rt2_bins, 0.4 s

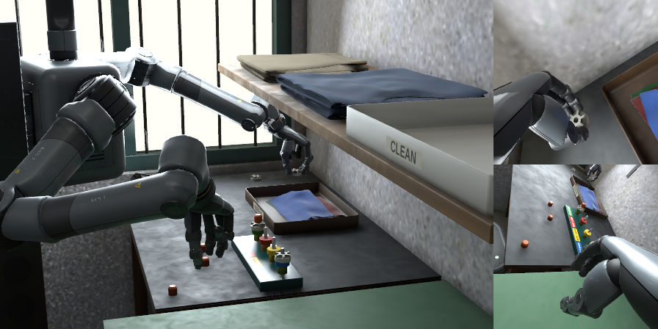R 137 -466 136, -1 -2 -100, 82 58 -2, 46, tips 16 16 124, 26 78 124, 6 78 124, -13 40 66. L 754 145 63, -1 0 -100, -98 19 1, 25, tips 17 -25 123, 25 -65 125, 6 -67 124, -13 -42 57. Base. Camera -443 -1588 633, 49 83 -26, 86 -51 -1

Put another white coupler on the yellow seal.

0 128 128 128 128 128 128 134 128 128 128 128 128 128 128 128 128 128 128 128 124 127 129 128 128 128 229 128 128 128 128 128 128 128 128 128 128 128 128 128 128 128
